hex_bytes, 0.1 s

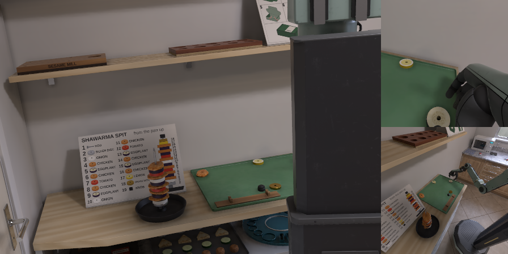R 455 667 1661, -37 93 2, 2 -2 100, 39, tips 20 16 140, 20 96 141, 8 52 90, -13 48 80. Base. Camera 1617, -3 28 96, 100 9 0

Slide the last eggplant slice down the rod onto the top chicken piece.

7CA81C808800800800AA3800800800800800800800800800800800800800800800
